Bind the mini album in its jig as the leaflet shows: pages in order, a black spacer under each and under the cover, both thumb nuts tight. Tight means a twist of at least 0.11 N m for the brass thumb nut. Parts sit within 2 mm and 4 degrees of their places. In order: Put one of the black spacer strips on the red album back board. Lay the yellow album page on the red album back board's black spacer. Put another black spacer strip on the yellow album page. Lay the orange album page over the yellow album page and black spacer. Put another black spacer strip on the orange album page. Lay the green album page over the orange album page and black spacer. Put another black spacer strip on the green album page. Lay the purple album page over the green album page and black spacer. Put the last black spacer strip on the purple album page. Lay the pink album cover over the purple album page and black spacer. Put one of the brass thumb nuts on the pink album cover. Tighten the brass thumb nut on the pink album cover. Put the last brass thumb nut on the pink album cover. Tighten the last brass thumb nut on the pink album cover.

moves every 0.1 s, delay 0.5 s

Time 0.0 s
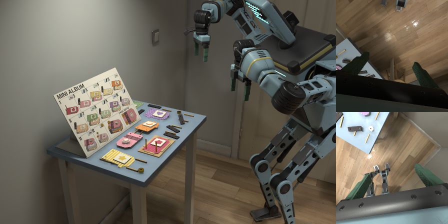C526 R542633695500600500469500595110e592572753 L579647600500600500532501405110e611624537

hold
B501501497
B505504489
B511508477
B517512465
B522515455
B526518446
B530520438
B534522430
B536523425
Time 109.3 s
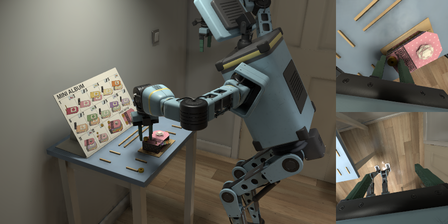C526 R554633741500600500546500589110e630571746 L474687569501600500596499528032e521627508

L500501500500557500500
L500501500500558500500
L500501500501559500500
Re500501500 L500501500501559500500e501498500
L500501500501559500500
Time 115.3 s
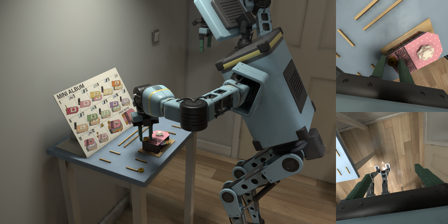C526 R554633741500600500546500589110e630571747 L474687569500600500596500528031e522627508

L500500500500559500500
L500500500501559500500
L500500500501559500500
L500500500500559500500e500498499
L500500500500559500500
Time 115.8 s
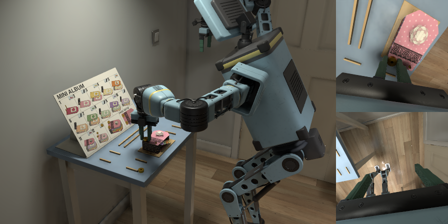C526 R554633741500600500546500589110e630571747 L474687569500600500592500462023e522628508

L500500500501559500500
L500500500501559500500
L500500500500559500500
L500501500500559500500
Re500500499 L500500500500560500500e500497500
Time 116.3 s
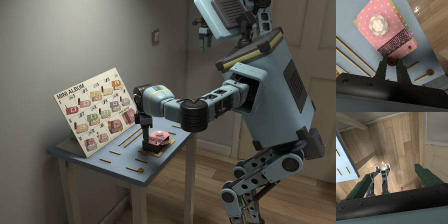C526 R554633741500600500545500589110e630571747 L474687569500600500509500400023e522628508

L500500500500560499500
L500500500500559499500
L500501499500559499500
L501501499501560500500
L500501499501559500500
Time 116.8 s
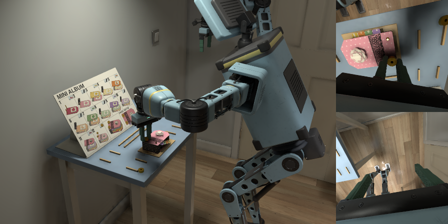C526 R554633741500600500545500589110e630571747 L474687569500600500416500446023e522628508

L500500499500559500500
L500500500500560500500
Re500500499 L500500500500559500500e499497501
L500500500500559500500
L500500500500559500500
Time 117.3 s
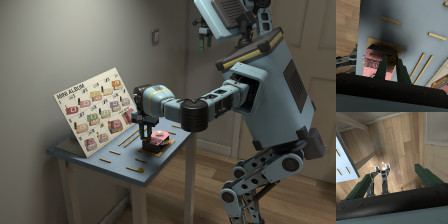C526 R554633741500600500546500589110e630571746 L474687569500600501413499550023e522628508

L500500500500559500500
L500500500500555500514
L500500500500537500509
L500500500500513500500
L500501500500481500500
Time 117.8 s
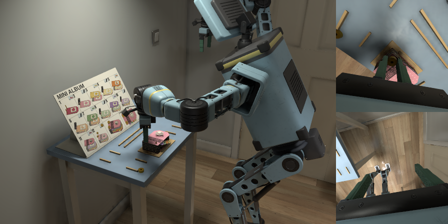C526 R554633741500600500545500589110e630571746 L474687569500600501505499600023e522628508

L500500500500455500500
L500500500500442500500
Re500500500 L500500500500440500500e500497500
L500500500500440500500
L499499500500441500500
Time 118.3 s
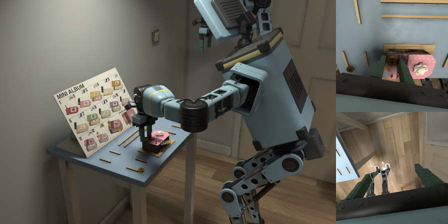C526 R554633741500600500546500589110e630571746 L474687569500600500561500579032e522628508

L500501499499441499500
L500500500499441500500
L500500500499441500500
L500500500500440500500
L500500500500440500500
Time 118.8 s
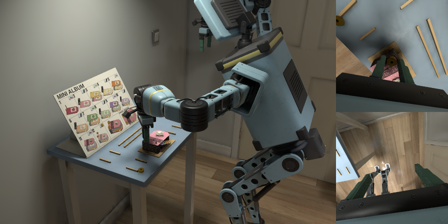C526 R554633741500600500546500589110e630571746 L474687569500600501462499592032e522628508

Re500500500 L500500500500441500500e500497500
L500500500499441500500
L500499501499440500500
L501500500500440500500
L500500500500441500500
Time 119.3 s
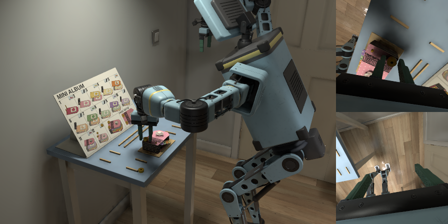C526 R554633741500600500545500589110e630571746 L474687569500600501400500508032e522628508

L500500500500441500500
L500500500500441500500
L500500500500440500500
Re500500500 L500500500500440500500e500497500
L500500500499441500500
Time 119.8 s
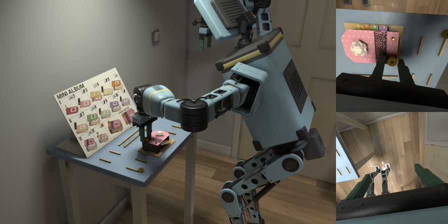C526 R554633741500600500546500589110e630571746 L474687569500600501448500415032e522628508

L500499500500441500500
L500501500500440500500
L500500500500440500500
L500500500499440500500
L500500500500444500500
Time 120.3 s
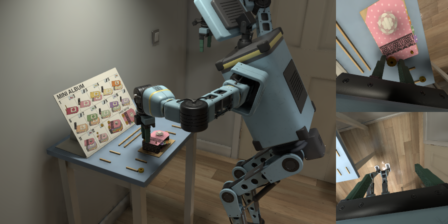C526 R554633741500600500545500589110e630571746 L474687569500600501552501414032e522628508

L500500500500465500500
L500500500500487500500
hold
hold
L500500500500525500481
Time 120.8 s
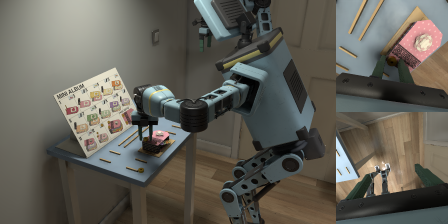C526 R554633741500600500546500589110e630571746 L474687569500600500600500507032e522628508

L500500500500549500500e500497500
Re500502502 L500500500500558500500
L500500500501559500500e500498500
L500500500501559500500
L500501500501559500500
